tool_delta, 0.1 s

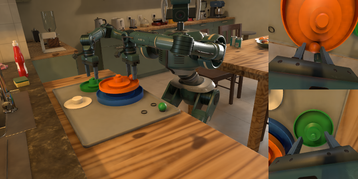R -275 375 1179, 0 100 0, -70 0 71, 74. L -37 352 1061, 0 100 0, -50 0 87, 49. Base. Camera 454, -3 38 93, 100 7 0

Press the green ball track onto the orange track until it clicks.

R499500528500500500500 L500479471500500498500 B500500500
